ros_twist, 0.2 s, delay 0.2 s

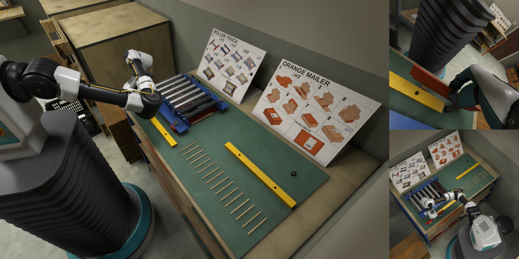R 322 -355 81, 0 0 -100, -43 90 0, 0, tips 15 38 124, 24 52 126, 7 53 126, -10 40 61, -21 40 55. Base. Camera -587 -571 757, 68 -6 -73, -16 -98 -6

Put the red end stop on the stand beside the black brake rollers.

twist: {linear: {x: 0.060, y: -0.086, z: 0.173}, angular: {x: 0.01, y: 0.00, z: -0.57}}
gripper: {position: 0.000}
thumb: {thumb_x: 0.000, thumb_y: 0.000, thumb_z: 0.000}
index: {index_x: 0.000, index_y: 0.000, index_z: 0.000}
middle: {middle_x: 0.000, middle_y: 0.000, middle_z: 0.000}
ring: {ring_x: 0.000, ring_y: 0.000, ring_z: 0.000}
little: {little_x: -0.001, little_y: 0.004, little_z: -0.005}
cmd_vel: {linear: {x: 0.000, y: 0.000}, angular: {z: 0.00}}
